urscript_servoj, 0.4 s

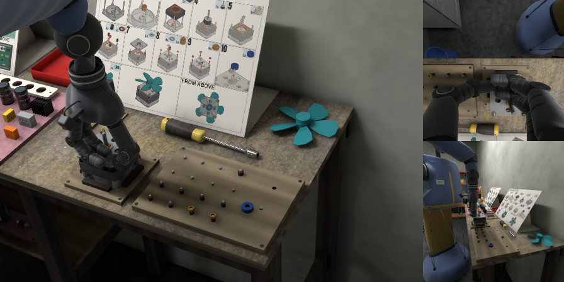R joints 115 25 -113 122 -69 13 40, 617 -50 65, 0 -1 -100, -81 59 0, 0, tips 0 -12 159, 15 4 158, -15 13 161. Torso joints 574. Camera 787 -917 766, 2 79 -62, 99 -9 -7
servoj([2.0033, 0.4415, -1.9803, 2.1247, -1.1958, 0.2217, 0.7052])
rq_move(255)
set_thumb([0.000, -0.012, 0.159])
set_index([0.015, 0.004, 0.158])
set_middle([-0.015, 0.013, 0.161])
set_torso([0.574])

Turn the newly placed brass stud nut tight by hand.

servoj([2.0230, 0.4360, -2.0054, 2.1201, -1.1717, 0.2295, 0.3590])
rq_move(248)
set_thumb([0.000, -0.016, 0.159])
set_index([0.015, 0.008, 0.158])
set_middle([-0.015, 0.017, 0.162])
set_torso([0.573])
